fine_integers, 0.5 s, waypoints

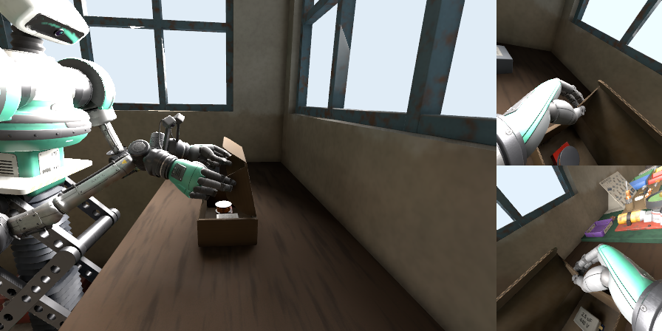R 538 -128 164, 85 32 -42, 38 -92 6, 1, tips 16 40 124, 22 57 126, 7 55 125, -10 43 56, -22 42 51. L 535 69 164, 85 -29 -43, -35 -94 -6, 1, tips 17 -47 122, 23 -64 125, 6 -61 124, -10 -43 55, -22 -42 51. Base. Camera 554 -697 360, 6 97 -25, 100 -5 2
53805,-12804,16388,-24680,-5353,-15942,52,1560,4023,12398,2169,5680,12609,665,5469,12483,-1020,4262,5613,-2186,4155,5075,53534,6940,16422,24984,-5021,15938,62,1711,-4716,12223,2323,-6445,12496,568,-6110,12371,-1032,-4268,5550,-2210,-4223,5056,0,0,0

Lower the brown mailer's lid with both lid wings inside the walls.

53471,-12309,15896,-24592,-5639,-15753,31,1474,6430,11295,2067,4001,11935,597,4640,12135,-1055,4211,5580,-2131,4111,5154,53305,6380,15995,24873,-5314,15783,0,1512,-6535,11316,2154,-4912,12061,565,-5641,12146,-1056,-4255,5562,-2155,-4177,5097,-5,-2,0
